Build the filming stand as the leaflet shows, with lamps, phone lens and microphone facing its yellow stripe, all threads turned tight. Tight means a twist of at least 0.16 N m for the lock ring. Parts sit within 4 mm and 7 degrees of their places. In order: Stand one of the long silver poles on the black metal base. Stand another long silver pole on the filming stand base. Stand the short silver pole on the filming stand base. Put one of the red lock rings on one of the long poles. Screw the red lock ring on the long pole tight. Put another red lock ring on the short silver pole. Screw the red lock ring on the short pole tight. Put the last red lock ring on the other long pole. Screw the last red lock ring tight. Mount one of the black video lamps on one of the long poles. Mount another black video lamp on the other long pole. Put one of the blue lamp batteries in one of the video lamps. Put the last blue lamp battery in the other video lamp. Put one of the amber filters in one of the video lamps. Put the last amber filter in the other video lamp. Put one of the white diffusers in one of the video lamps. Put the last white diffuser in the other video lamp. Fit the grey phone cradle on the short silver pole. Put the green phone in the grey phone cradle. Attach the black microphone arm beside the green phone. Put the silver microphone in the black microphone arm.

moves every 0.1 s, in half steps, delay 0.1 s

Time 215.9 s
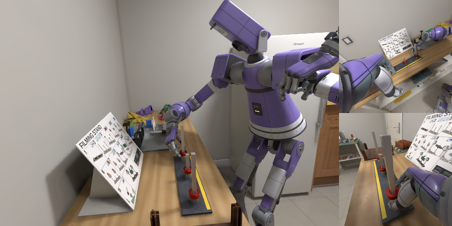C514 R510606464551581472451501413028t515517624i515576625m507543574r490540566e539565563 L596528393502597525600500494030t515484624i515422625m507457574r490460566e662542372

R502498486500396500500t500505500i500495500
R502496486498400500500
R502496492500438500500t500501500i500499500
R500498500502510500500t501506499i501493499m500500499r500500499
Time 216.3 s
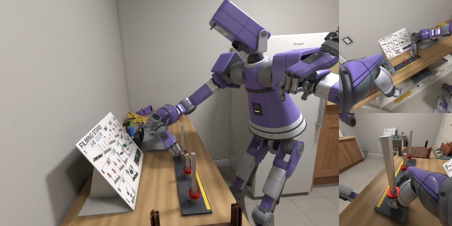C514 R510606463558581510519499402023t515520624i515573626m507543574r490540566e525563537 L596528393502597525600500494030t515484624i515422625m507457574r490460566e662542372

R500504510502570500500t501514497i502487497m500500497r500500497
R503504516502600500500t502517496i502484496
R504502512500592500500t502517497i502484496m500500497r500500497
R504500506498566500500t502516497i502483496m500500497r500500497e543494583
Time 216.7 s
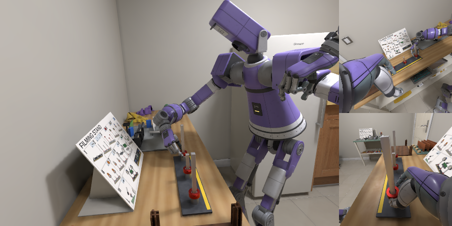C514 R510606464556581484471501404019t514523624i516571625m507543572r490540563e531565550 L596528393502597525600500494030t515484624i515422625m507457574r490460566e662542372

R504500504498542500500t502515497m500500497
R504500502500532498500t502513497i501487497m500500497r500500497
R504500502500530498500t502508498i500492498m500500497e525504523
R504500502500530500500t502506499i499494499m500500497r500501497e533514517
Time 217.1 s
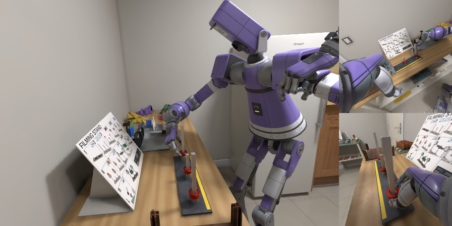C514 R510606464549581467443501418020t514522624i516571625m507543568r490541560e538564563 L596528393502597525600500494030t515484624i515422625m507457574r490460566e662542372

R504500502500530500500t503507499i500493499m500500497
R502500500500530500500t503508499i501491498m500500497r500501498
R504502502500536500500t503510499i502490498m500501498r500501498
R508502502500556500500i501491498e566542506
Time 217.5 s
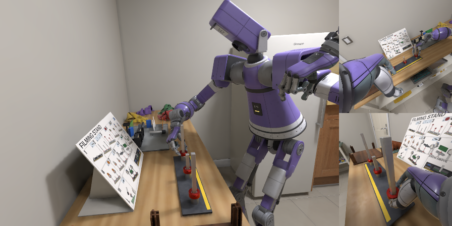C514 R510606464540581457426501432021t514521624i515570625m507543564r490542557e544566567 L596528393502597525600500494030t515484624i515422625m507457574r490460566e662542372

R510502500500572500500m500501499r499501499e613584476
R510502500500586502500m500501499e644604439
R510502502500596502500t503509499i501493499e659600403
R510502500500600500500t502506499i501495499e656582371
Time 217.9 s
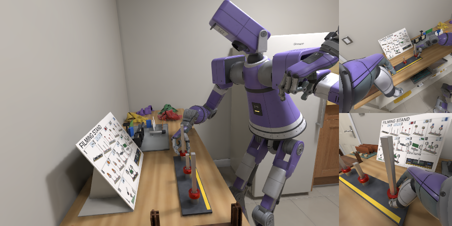C514 R511606464512581443402500479021t514521624i515570625m507545563r489543556e564580563 L596528393502597525600500494030t515484624i515422625m507457574r490460566e662542372

R510502500500598500500t500502500i500499500e631556360
R508502498502584500500t500499500i500501500m500499501e594530373
R504500498502540500500t500499500i500502500
R498500498502496500500t501499500i500502500
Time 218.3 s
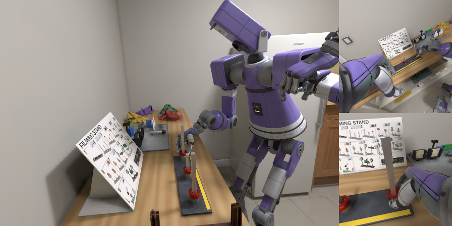C514 R511606464477581446409501540024t514520625i515572625m507544563r489543556e591592537 L596528393502597525600500494030t515484624i515422625m507457574r490460566e662542372

R496502502502474500500t500498500i500502500
R496500502500470500500t500497500
R498500500500470500500
R496500500500464500500i500501500m500500501r501499502
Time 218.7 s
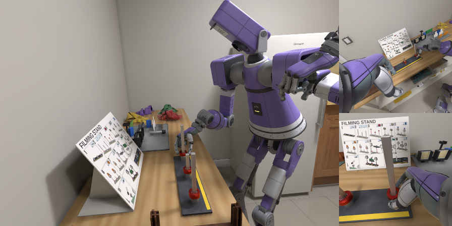C514 R511606464486581443403500524027t514517625i515574625m507544564r489543556e587591542 L596528393502597525600500494030t515484624i515422625m507457574r490460566e662542372

R492502498500438500500t501500500i500501500m500499506r501499505e409460593
R490500498500414500500i500502500m500500506r501497506e364428617
R490498500500406498500m500500506r500498506e349406603
R492498500498412498500m500500505r500499505
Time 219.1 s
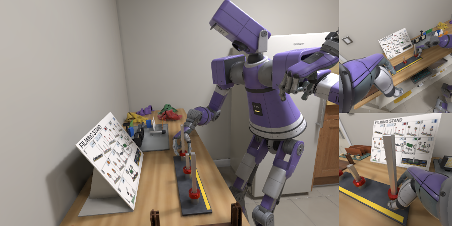C514 R511606464514582444403500475028t515517625i515575625m507543569r490540561e569583559 L596528393501597525600500494030t515484624i515422625m507457574r490460566e662542372

R490498498498416498500r500500504
R488500498500418498500m500500503e402440489
R488498496500416500500e424474454
R494498492498410500500
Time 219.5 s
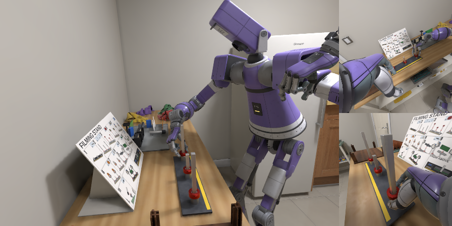C514 R510606464545581463435501424028t515517625i515576625m507543574r490540566e544566566 L596528393502597525600500494030t515484624i515422625m507457574r490460566e662542372

R496498488498402498500
R498498486500396498500t500505500i500497500
R502496486500398500500t500506500i500496500
R504496490500414500500i500496500
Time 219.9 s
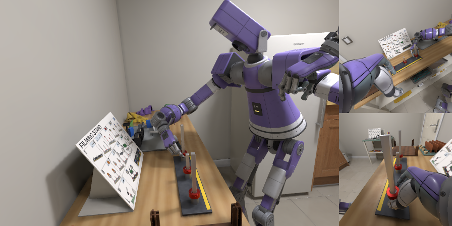C514 R510606463559581500500500400025t515519625i515575625m507543574r490540566e529565546 L596528393502597525600500494030t515484624i515422625m507457574r490460566e662542372

R502498494500450500500t500504499i500496500
R500500498502484500500t501513497i502487498m500500498r500501498
Rt502521494i503480495m500500497r500500497
Rt501519495i502482495m500500497
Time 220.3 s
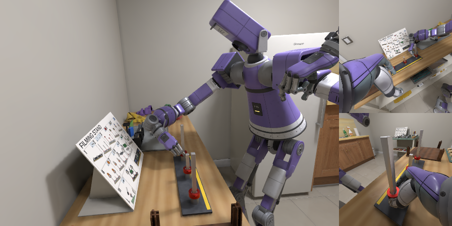C514 R510606463556581518531500405020t515523624i515572625m507543573r490541565e523561530 L596528393502597525600500494030t515484624i515422625m507457574r490460566e662542372

R500500502502510500500t501515496i502484496m500500497r500500497
R500500506502544500500t501513497i502486497m500500497r500500497
R498502510500578502500t501512498i501487498m500500497
R500502512500598502500i501488498m500500497r500500497
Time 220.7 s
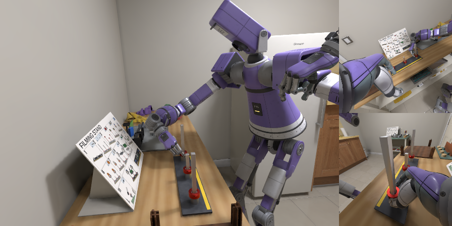C514 R510606463558581507510501401019t515523624i516571625m507544569r490540561e524563535 L596528392502597525600500494030t515484624i515422625m507457574r490460566e662542372

R502500512500596500500t501512498i500489498m500500497
R502500508498572498500t501510498i501491498m500500497r500501497e547496588
R502500504498546498500t501507499i500493499m500500497
R500502502500532500500t501505499i500495499m500501498r500501499
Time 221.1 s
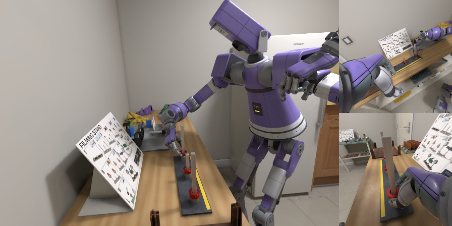C514 R510606464552581473453501412020t515523624i515572625m507544565r490541558e536565559 L596528393501597525600500494030t515484624i515422625m507457574r490460566e662542372

R502502502500530500500t502504499i500497499m500501500
R502500502500530500500t501504499m500500502r500500502e531512521
R502500502500530500500m500500503r500500503
R502500502500530500500t502509499i501493499e533516515
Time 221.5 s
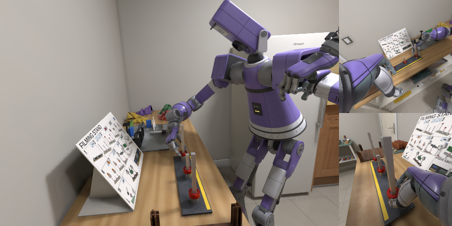C514 R510606464545581462435501424021t515522624i515572625m507544565r490541558e541565565 L596528393502597525600500494030t515484624i515422625m507457574r490460566e662542372

R502502502500534500500t502515498i501488498m499500500r500501500
R506502502500554500500t503517497i502486497m500500498r500501498
R510502502500572500500i501487497m500500497e600568487
R512502500500584502500t502512497i501492498r499501497e634596449
